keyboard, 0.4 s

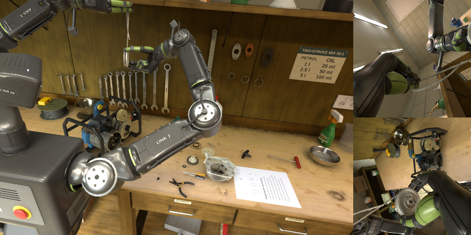R -165 220 806, -99 1 -11, -5 83 56, 61, tips 14 6 124, 24 82 125, 6 82 125, -10 43 56, -22 41 51. L -161 50 814, 83 2 56, -56 3 83, 0, tips 15 -42 126, 24 -50 126, 6 -48 125, -10 -42 57, -22 -41 52. Camera 770, 3 50 86, 100 -7 0

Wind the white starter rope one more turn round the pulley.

R> x15 L> f7
